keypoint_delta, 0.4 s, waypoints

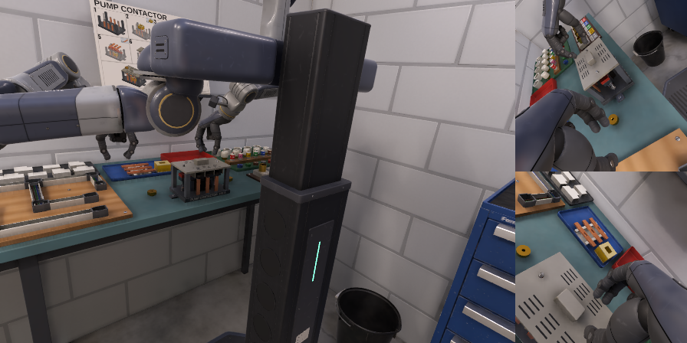R -142 244 937, 0 100 0, -84 0 54, 36, tips 15 21 124, 24 72 125, 6 72 125, -10 40 66, -21 40 59. L -365 236 765, 0 100 0, -77 0 -64, 35, tips 15 -22 124, 24 -72 125, 6 -72 125, -10 -40 66, -22 -40 59. Base. Camera 390, 3 31 95, 100 -9 0

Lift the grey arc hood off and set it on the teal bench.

R483499472486500491514500510t500501500i500499500m500500500l500500500 L500500500496500497503500503t500500500i500499500m500500500r500500500l500500500 B500500500
